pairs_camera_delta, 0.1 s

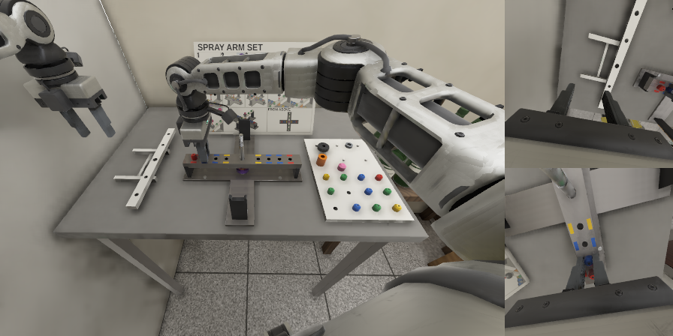R -132 -37 527, -1 69 72, -1 72 -69, 15. L -374 -89 456, 0 69 72, 100 0 -1, 52. Base. Head -20 46. Camera 417, 0 -69 -72

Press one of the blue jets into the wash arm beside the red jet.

R: position x=+0 y=+1 z=+1 rotation rx=-0.1 ry=-0.1 rz=+0.1 grip=-15 | L: position x=+0 y=+0 z=+0 | base forward=+0 left=+0 turn_left=+0.0
